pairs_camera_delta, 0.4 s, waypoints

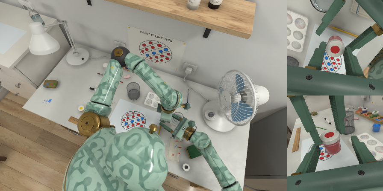R 118 125 854, -77 -47 43, 62 -70 36, 64. L 106 109 830, -2 46 89, -21 86 -46, 37. Base. Camera 1700, 1 -46 -89

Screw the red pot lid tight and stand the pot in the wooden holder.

R: position x=+0 y=+0 z=+0 | L: position x=+0 y=+0 z=+0 grip=-10 | base forward=+0 left=+0 turn_left=+0.0
